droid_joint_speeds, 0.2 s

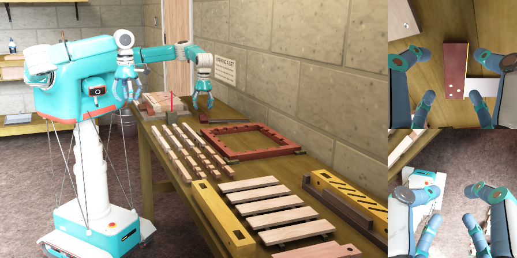R joints 102 58 -71 86 -75 101 -4, 512 -227 193, 0 0 -100, -56 -83 0, 43, tips 0 -29 123, 29 0 123, 0 28 123, -28 0 123. L joints 93 53 -81 78 -78 86 124, 554 240 64, -4 -2 -100, 17 99 -3, 72, tips 0 43 123, 43 0 123, 0 -43 124, -42 0 123. Torso joints 319. Base. Camera 1435 -1225 508, -51 80 -31, 85 53 -2

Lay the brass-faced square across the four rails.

[0.00, 0.00, 0.00, 0.00, 0.00, 0.00, 0.00, 0.65, 0.000, 0.000, 0.000, 0.000, 0.000, 0.000, 0.000, 0.000, 0.000, 0.000, 0.000, 0.000, -0.09, -0.08, -0.03, -0.09, -0.06, -0.10, -0.04, 0.43, 0.000, 0.000, 0.000, 0.000, 0.000, 0.000, 0.000, 0.000, 0.000, 0.000, 0.000, 0.000, 0.000, 0.000, 0.000, 0.00]
